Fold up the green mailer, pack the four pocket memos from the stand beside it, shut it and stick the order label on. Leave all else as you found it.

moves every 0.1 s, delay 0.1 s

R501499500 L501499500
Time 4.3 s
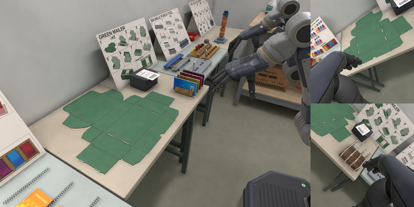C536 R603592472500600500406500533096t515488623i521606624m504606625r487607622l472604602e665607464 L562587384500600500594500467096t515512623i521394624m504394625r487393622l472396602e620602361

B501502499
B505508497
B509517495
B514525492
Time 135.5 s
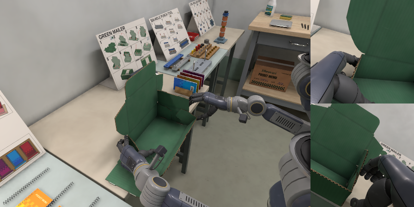C536 R542632417433573516434432532051t515514624i520580625m504579625r488580621l473582609e660641374 L486645382519547586592523467096t520513623i524395624m506394625r490460566l476462560e567652298

R496502491502514498500i502498500 Lt470501493l500500499
R494502491503511500500i502498501 Lt471502494l501500499
R491503492504507502500 Lt472502494i502496498l502500499
R488505493504499506500 Lt473502494
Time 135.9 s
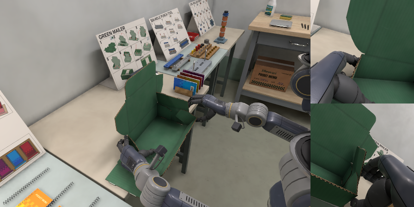C536 R541632415438571532442430542050t515514624i520579625m504579625r488580621l473582609e655638357 L486645382519547586592523467096t520512623i524394624m506394625r490460566l477462560e567652298

R486508496504490509500 Lt471502494i502496498
R487508499504486508500t500501500i503500500 Lt471502493i502496498
R488508503503487506500 Lt471503493
R489508504501488504500t500502500
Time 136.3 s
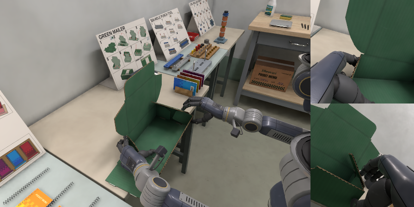C536 R536633414426561528446421530051t515513624i521580626m504579625r488580621l473582609e658639363 L486645381518547586592523468096t519512623i524392623m506394625r490460566l478461559e567652297

R492509504500489499500i502498500e507505551 Lt473504493l501499500
R494509504500490494500t501502500e504502548
R495508504499490492500i501498500e502500547 Lt474504494l501499501
R496507504500489492500e501496550 Lt475505494
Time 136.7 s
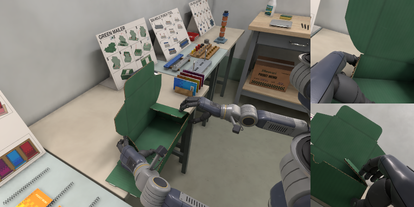C536 R534635415423562515441422521050t516514624i523580625m504579625r488580621l473582609e662641385 L486645381518547586592524468096t519512623i524392623m506394625r490460566l479461559e567652297

R496505505501488491500i500498500e499492551
R497504506501487489500t499501500e497488554 Lt474505494
R498503506502486488500t498501500i499498500e496481560
R498503506503486491500t497501500e496473560 Ll499501500
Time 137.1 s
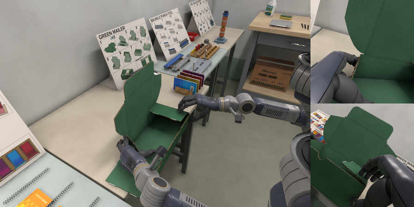C536 R534635416429571501429430508051t517514624i522579625m504581625r488580621l473582609e663637408 L486645381518548586591524467096t520512623i524392623m506394625r490459566l480460560e567652297

R497504505502487495500m500498500e498464556 Lt475505494i501498499
R498505504502487498500t500499500i499498500m500497500e498449559 Lt474505494
R498505505502491499500e495447553
R498505505m501497500e494470528 Lt472505493
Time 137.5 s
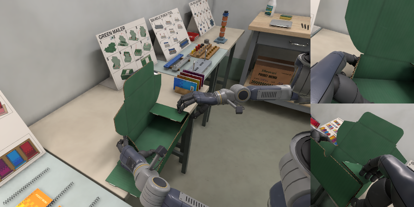C536 R534635417434574491426433491050t515515624i521579625m504581625r488580621l473582609e663620434 L486645381518548586592524467096t520513623i524392623m506394625r490460566l479461560e567652297

Re497493507
Rm500497501e499502499 Lt471504493i501499499
Re499503498 Lt470504492i501499499
Rm500496501e499503498 Lt469504492i501499499l500499500
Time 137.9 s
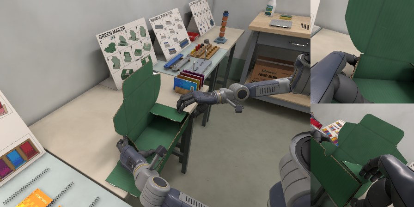C536 R534634417433574490427433490050t515514624i521579625m504580625r488580621l473582609e662612442 L486645381518548586592524468096t519513623i524392623m506394625r490460566l479461560e567652298

R499505502500500498500e499503499
Re499503499
Re499503499 Ll500500501
Rm499496500e499503498 Lt470504492
